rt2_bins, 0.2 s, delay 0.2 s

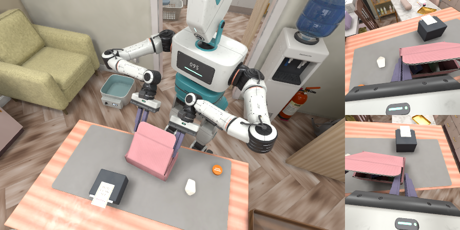R 478 -61 145, 58 13 -81, 22 -98 0, 14. L 461 138 124, 70 16 -69, 22 -98 0, 2. Base. Camera 749 324 875, -49 -35 -80, -62 78 4

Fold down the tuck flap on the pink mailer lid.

0 118 123 151 141 148 135 255 128 128 128 128 128 128 254 128 128 128
